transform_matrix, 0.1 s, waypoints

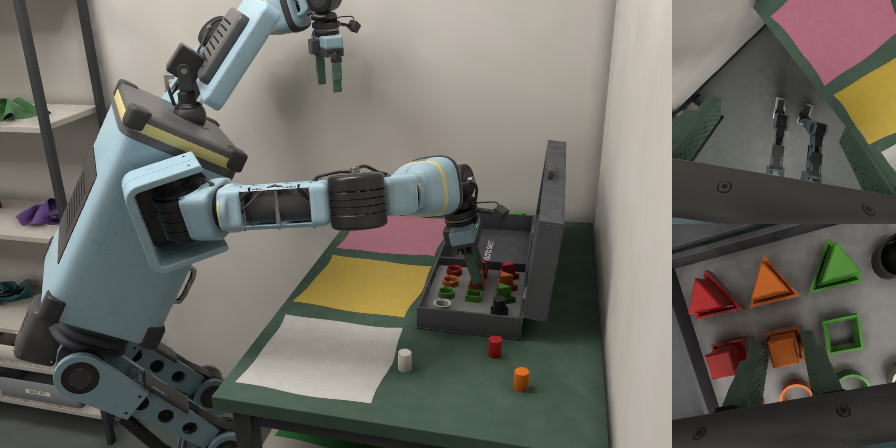R 647 -333 61, 22 -15 -96, -60 -80 -1, 32. L 518 193 393, 1 0 -100, 0 -100 0, 110. Base. Camera -47 -1478 718, 30 88 -37, 94 -34 -5
right matrix: 0.768 -0.603 0.217 0.647 -0.584 -0.798 -0.149 -0.333 0.263 -0.013 -0.965 0.061; gripper: 0.032
left matrix: 1.000 0.001 0.005 0.518 0.001 -1.000 0.003 0.193 0.005 -0.003 -1.000 0.393; gripper: 0.110
base: 0.000 0.000 0.000

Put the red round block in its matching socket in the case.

right matrix: 0.765 -0.607 0.215 0.647 -0.588 -0.795 -0.151 -0.333 0.263 -0.011 -0.965 0.078
left matrix: 1.000 0.000 0.002 0.517 0.000 -1.000 0.000 0.193 0.002 0.000 -1.000 0.392
base: 0.000 -0.001 -0.001
